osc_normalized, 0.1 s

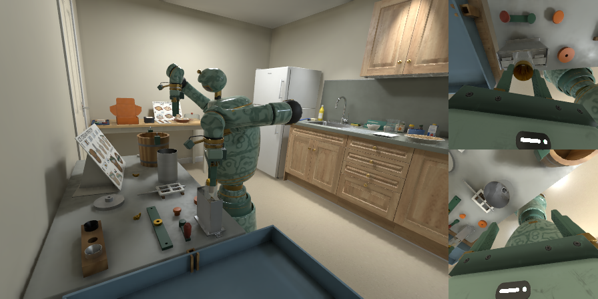R 348 23 1116, 0 0 -100, 0 -100 0, 110. L 166 525 938, 0 0 -100, 9 -100 0, 38. Base. Camera 206 1200 1232, -11 -96 -26, -99 10 5

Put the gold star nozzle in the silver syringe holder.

[0.000, 0.000, 0.000, 0.000, 0.000, 0.000, -1.00, 0.000, 0.000, 0.000, 0.000, 0.000, 0.000, 0.11, 0.000, 0.000, 0.000]
